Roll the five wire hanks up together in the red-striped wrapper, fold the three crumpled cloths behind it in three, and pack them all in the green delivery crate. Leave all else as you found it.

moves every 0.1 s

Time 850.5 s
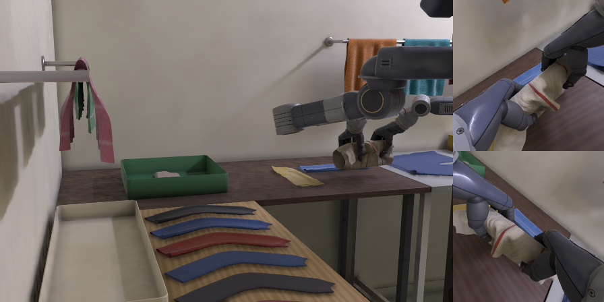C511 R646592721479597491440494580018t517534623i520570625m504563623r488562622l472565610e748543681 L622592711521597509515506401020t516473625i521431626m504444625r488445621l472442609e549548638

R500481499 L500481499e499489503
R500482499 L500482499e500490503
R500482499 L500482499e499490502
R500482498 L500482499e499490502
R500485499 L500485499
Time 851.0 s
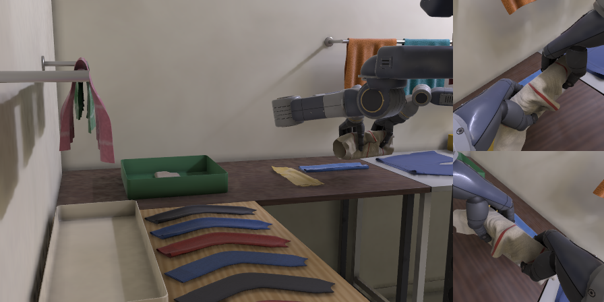C511 R646582721479597491440494580018t517534623i520570625m504563623r488562622l472565610e748538682 L623582711521597509515506401020t516473625i521431626m504444625r488445621l472442609e548542640

R500488499 L499488499
R500489499 L500489499
R500490498 L500490499
R501493498 L500493499
hold
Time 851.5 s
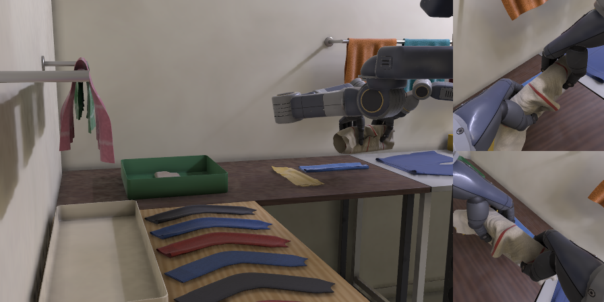C511 R646577721479597491440494580018t517534623i520571625m504563623r488562622l472565610e748536683 L623577711521597509515506401020t516473625i521431626m504444625r488445621l472442609e548540640

hold
R500499499
hold
hold
hold
B501500502
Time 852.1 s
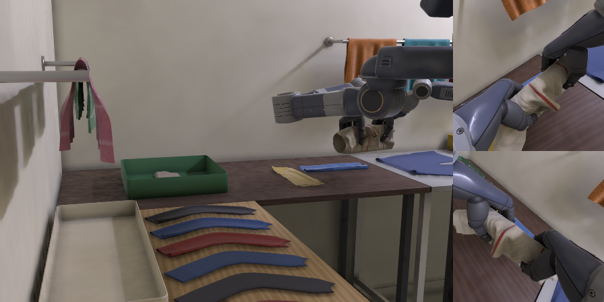C511 R646577721479597491440494580018t517534623i520570625m504563623r488562622l472565610e748536683 L623577711521597509515506401020t516473625i521431626m504444625r488445621l472442609e548540640

B502500504
B503501506
L499499499 B504501508
B505501511
B505502513
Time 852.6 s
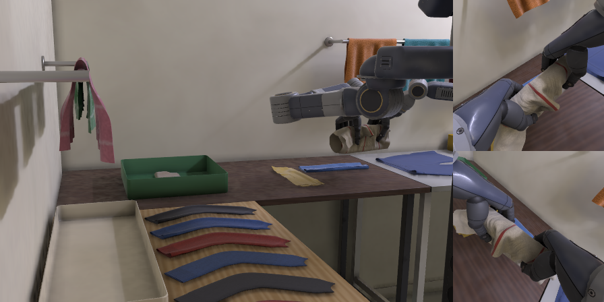C511 R641577722479597491438494578018t517534623i520570625m504563623r488562622l472565610e745536686 L618577712520597510518506402020t516473625i521431626m504444625r488445621l472442609e546540639

B506502514
B507502515
B508502516
B507502517
B507502517
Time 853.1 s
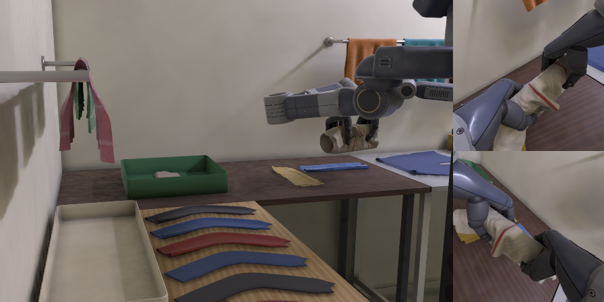C511 R631577724480597489434494575018t517534623i520570625m504563623r488562622l472565610e737536694 L609577712520597511523506403020t516473625i521431626m504444625r488445621l472442609e541540635

B507502517
B508502516
B507501515
B506501514
B505502512
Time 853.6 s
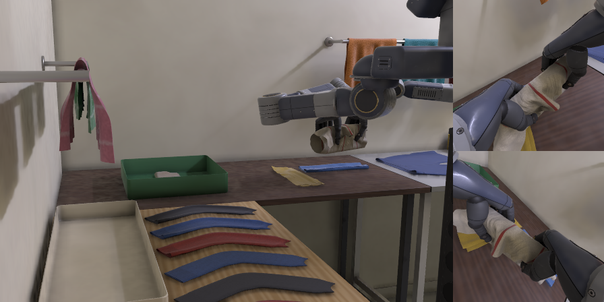C511 R621577725480597488429494571018t517534623i520570625m504563623r488562622l472565610e729536702 L600577712519597512529506405020t516473625i521431626m504444625r488445621l472442609e537540631

B505502510
B504501508
B503500507
hold
B500500502
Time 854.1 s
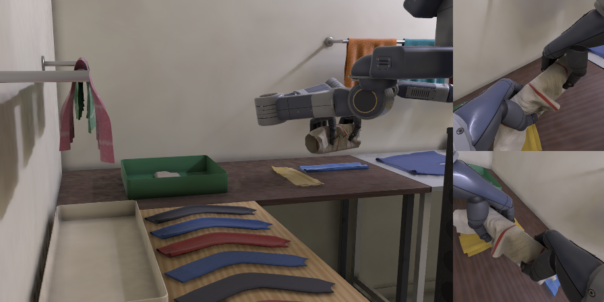C511 R616577726481597488427494569018t517534623i520571625m504563623r488562622l472565610e724536706 L595577712519597512532506405020t516473625i521431626m504444625r488445621l472442609e535540629

B501501502
B502501504
B503501506
B504501508
B505501511
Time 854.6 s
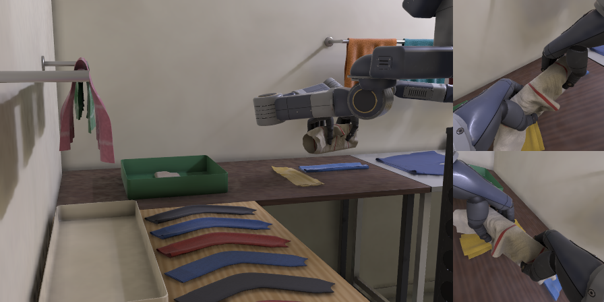C511 R613577726481597487426494567018t517534623i520570625m504563623r488562622l472565610e721536708 L592577712518597513534506406020t516473625i521431626m504444625r488445621l472442609e533540628

B506501513
B506501514
B507502515
B507502516
B507502517
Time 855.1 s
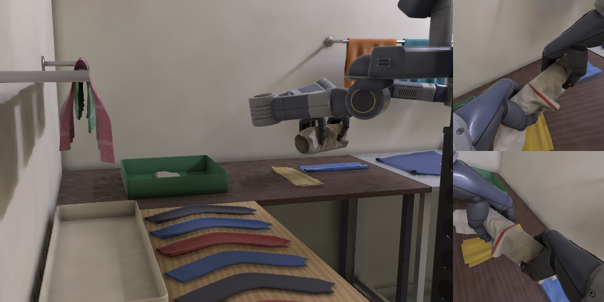C511 R604577726482597486423494563018t517534623i520570625m504563623r488562622l472565610e713536714 L584577711518597514539506408020t516473625i521431626m504444625r488445621l472442609e529540624

B507502517
B508502516
B507502515
B506502514
B506502513
